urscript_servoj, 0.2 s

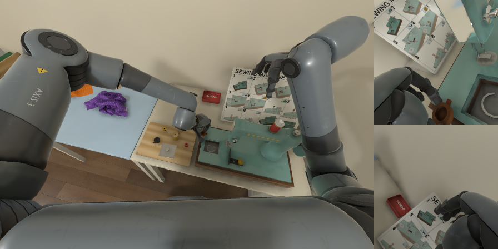R joints 17 39 2 135 35 -106 26, 506 -287 362, 4 -5 -100, 100 6 3, 96, tips 17 -13 122, 29 106 123, 6 107 125, -18 107 121. L joints 93 29 -111 96 -132 29 -108, 461 -85 96, -1 0 -100, -70 72 0, 15, tips 17 -26 123, 26 -71 125, 6 -44 67, -13 -41 60. Torso joints 734. Base. Camera 120 -2 695, 54 -1 -84, -3 -100 0
servoj([0.2971, 0.6812, 0.0308, 2.3581, 0.6121, -1.8457, 0.4468]) # right
rq_move(0) # right
set_thumb([0.017, -0.013, 0.122]) # right
set_index([0.029, 0.106, 0.123]) # right
set_middle([0.006, 0.107, 0.125]) # right
set_ring([-0.018, 0.107, 0.121]) # right
servoj([1.6214, 0.5097, -1.9321, 1.6730, -2.3103, 0.5111, -1.8782]) # left
rq_move(216) # left
set_thumb([0.017, -0.026, 0.123]) # left
set_index([0.026, -0.071, 0.125]) # left
set_middle([0.006, -0.044, 0.067]) # left
set_ring([-0.013, -0.041, 0.060]) # left
set_torso([0.734])
set_base([0.000, 0.000, 0.0000])

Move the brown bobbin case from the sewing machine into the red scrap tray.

set_index([0.029, 0.106, 0.124]) # right
servoj([1.6243, 0.5618, -1.9711, 1.5956, -2.2390, 0.4653, -1.9014]) # left
rq_move(255) # left
set_thumb([0.018, -0.030, 0.122]) # left
set_index([0.026, -0.065, 0.124]) # left
set_base([0.000, 0.000, 0.0002])
